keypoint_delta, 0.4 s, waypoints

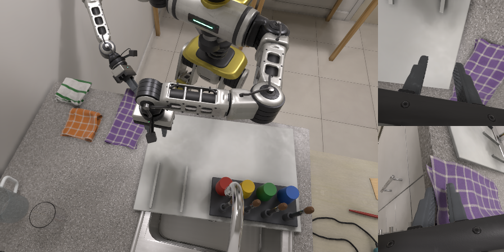R -179 828 577, 59 46 -67, -13 -76 -63, 18. L -81 710 347, 0 100 0, -98 0 20, 39. Base. Camera 1011, 3 89 46, 100 -3 0

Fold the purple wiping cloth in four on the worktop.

R501500504498491492501510507 B500500500
